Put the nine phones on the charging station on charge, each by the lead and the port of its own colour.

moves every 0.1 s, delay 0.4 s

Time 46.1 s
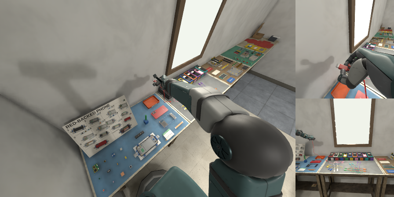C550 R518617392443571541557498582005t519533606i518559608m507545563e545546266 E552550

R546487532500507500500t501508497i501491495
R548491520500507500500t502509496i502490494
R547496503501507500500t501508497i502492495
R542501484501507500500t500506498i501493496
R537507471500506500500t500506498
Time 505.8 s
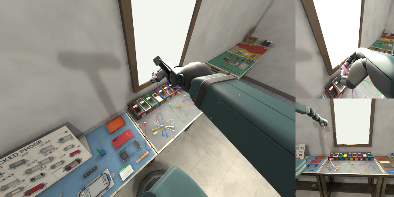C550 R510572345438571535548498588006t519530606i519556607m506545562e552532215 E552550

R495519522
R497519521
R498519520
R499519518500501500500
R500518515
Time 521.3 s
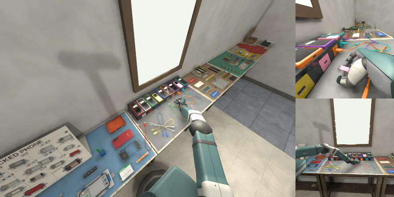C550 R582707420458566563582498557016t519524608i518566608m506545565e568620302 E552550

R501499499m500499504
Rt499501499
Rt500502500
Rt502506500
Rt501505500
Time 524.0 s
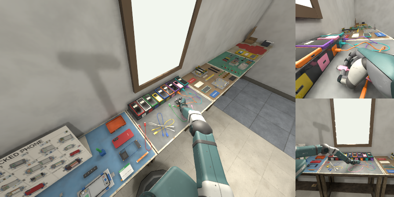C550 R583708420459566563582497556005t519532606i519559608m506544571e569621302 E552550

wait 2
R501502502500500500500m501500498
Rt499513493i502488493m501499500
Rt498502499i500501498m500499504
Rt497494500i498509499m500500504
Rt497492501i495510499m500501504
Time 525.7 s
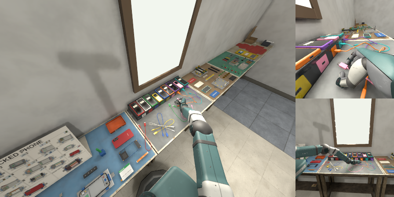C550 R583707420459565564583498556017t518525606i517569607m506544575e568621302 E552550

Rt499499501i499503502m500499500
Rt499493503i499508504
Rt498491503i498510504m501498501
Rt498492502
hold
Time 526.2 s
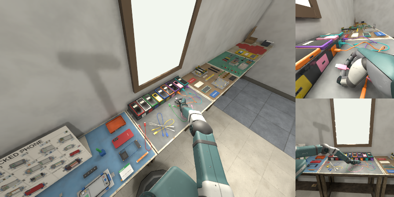C550 R583707420459566563583498556005t518533604i518561604m506545574e569621302 E552550

Ri499504501
Rt498496501m500499499
hold
R499509497t497497501
R500509496
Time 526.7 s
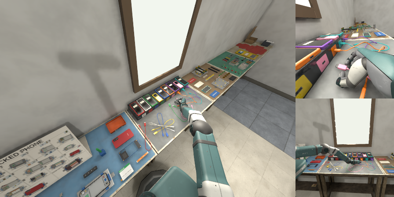C550 R583707420459566563583498556016t518525606i517568607m506544575e568621302 E552550

R501510495
R500511495t496498501i499502502
R500511496i499501502
Rt496499501
Rt495499500m500500499
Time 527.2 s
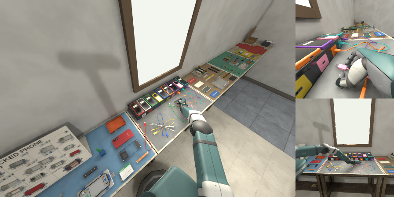C550 R583707420459565563583498556017t518524606i517570607m506543575e569620302 E552550

Ri499500501
hold
R500510496t495500500
R500508496t494501499i498499501
hold
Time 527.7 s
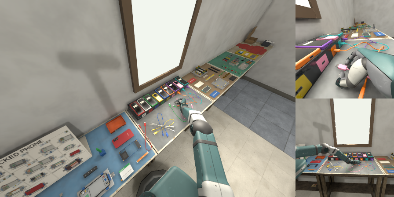C550 R583707420459565564583498556017t518524607i517570608m506543574e569620302 E552550

R500508497
R499508497499500500500i499499500m500500501
hold
Rt497501500i500496500
R500509497t500504500i501494499
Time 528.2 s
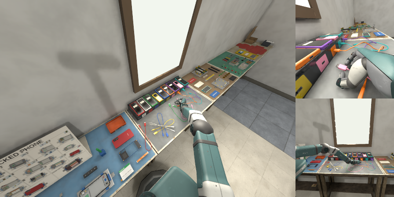C550 R583707419459565564583498556017t517525606i517569609m506543573e569619302 E552550

R500511498
R499511498t500504500i501494499
R499512498i500495500
Rt499503500i500495500
Rt498498500i500495500
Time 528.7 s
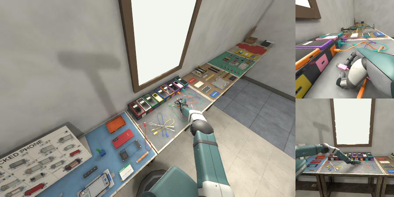C550 R583707419459566563583498556013t518526606i518565608m506543574e569620302 E552550

R498513498i500495500
Ri500495500m500501501
R497514498i500495500
Ri500495500
Ri500495500
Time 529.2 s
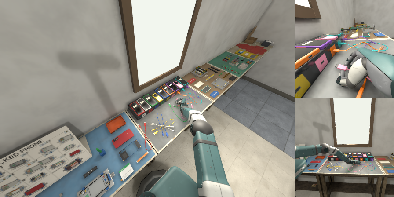C550 R584707419459566564583497556010t519527606i518561608m506542573e569620302 E552550

R496514497t499505499i501495498m500501500
Rt499513496i502488494m500501498
Rt500520492i503483489m500500497
Rt500520491i503483489m501500497
Rm501500497
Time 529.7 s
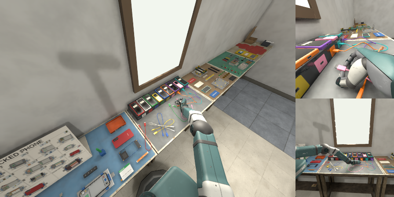C550 R584708420459566564583497556008t519528606i519557607m506544574e569621302 E552550

Rt500519490i503482488m501500497
Rt500519490i503481488m501500497
Rt500519489i504480488
hold
Ri504480487m500500497
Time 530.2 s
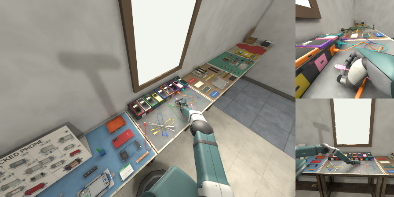C550 R584708419460566563583497556005t520531607i519557608m506545572e569620302 E552550

R500502501500500500500
R499503500498500500500t500522486i505479486m500500497
R497505499496500501500i505478485m500500497
R496502497495499501500t500522485m500500497
R497496498495499500500m500500497
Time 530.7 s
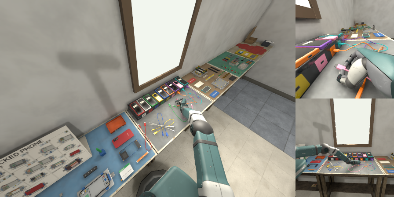C550 R584707419460566563583496556005t520531608i519557608m506546569e569620302 E552550

R492491494496498500500
R483486488499498500500t500520487i505479485m500500498
R482488486500498500500t499516490i504483489m500500498
Rt498511493i503486492m500500498
Rt498509494i502488493
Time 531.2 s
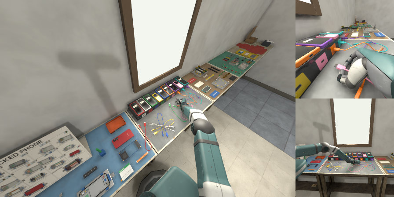C550 R582706417459570558582500558005t521532608i518557609m506546564e568615301 E552550

hold
Ri503487492m500499500
B502500500
R499500500 B509500500
B517500500
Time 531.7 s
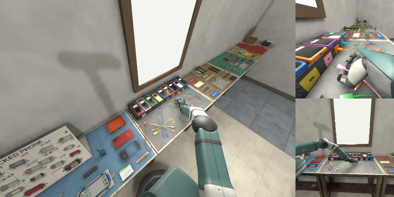C550 R578703414458570557581500559005t520532608i518557609m506546562e567608301 E552550

B518500500
hold
R499499499
hold
hold
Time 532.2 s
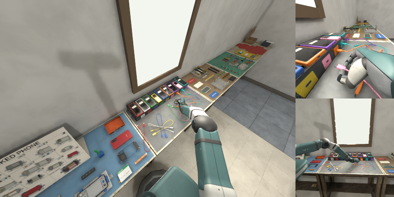C550 R577703414458570557581501559005t520532608i518557609m506545562e566608301 E552550

hold
hold
hold
hold
hold
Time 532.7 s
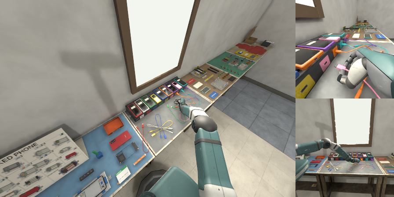C550 R578703414458570557581500559005t520532608i518557609m506545562e567608301 E552550

R495499508503500501500
R490499516505500502500
R488499521506500503500
R489499520506500503500
R493499512504500502500
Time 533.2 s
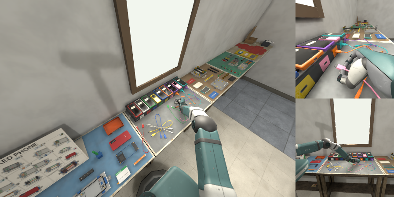C550 R577703415457569558581500559005t520532608i518557609m506545562e566609302 E552550

R497499504502500501500t499510494i503486491
R500499500t500509495i503487492
hold
hold
hold
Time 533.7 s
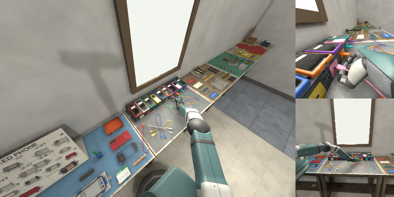C550 R572702423455563563581498559005t519532608i518557609m506545562e564617302 E552550

Rt499509495
hold
R501500499
R503500497499500499500
R504500495497499498500
R505500493494497495500
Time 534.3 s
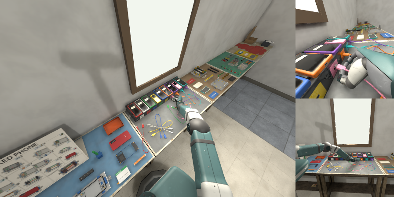C550 R573702423455563563581498559005t520532608i518557609m506545562e564617302 E552550

R506500492490495492500
R507499491489494491500
R505499492490494492500
hold
R501500499
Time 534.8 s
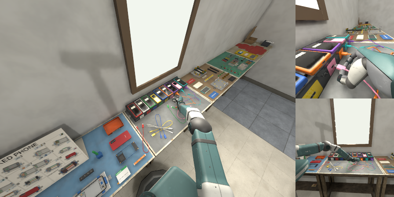C550 R575703419458573554578498563005t520532608i518557609m506545562e565614302 E552550

R500500500499500500500
hold
hold
R500500500
hold
